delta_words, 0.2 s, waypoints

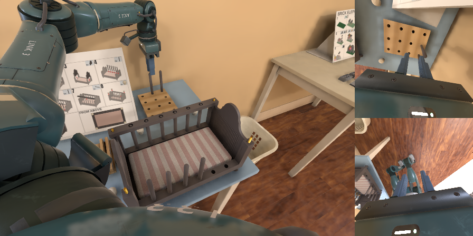R 488 212 34, -19 97 -16, 64 0 -77, 35. L -110 340 622, -1 100 -2, -40 1 92, 26. Base. Head 36 45. Camera 512, 0 71 71, 100 0 0

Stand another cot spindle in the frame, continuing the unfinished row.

R right 0 L left 10 down 9 away 31 tipaway 1 B500500500
